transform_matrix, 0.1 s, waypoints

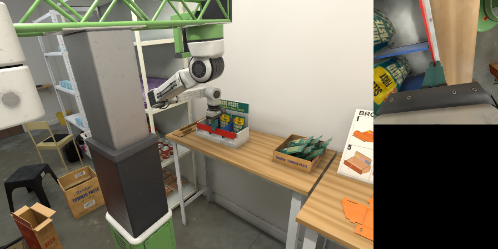R 625 196 89, 1 1 -100, -100 5 -1, 3. Base. Camera -354 -544 631, 65 66 -38, 68 -73 -9
matrix: -0.052 -0.999 0.007 0.625 -0.999 0.052 0.009 0.196 -0.009 -0.006 -1.000 0.089; gripper: 0.003
base: 0.000 0.000 0.000

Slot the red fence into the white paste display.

matrix: -0.054 -0.998 0.013 0.625 -0.998 0.054 0.014 0.196 -0.015 -0.012 -1.000 0.081; gripper: 0.000
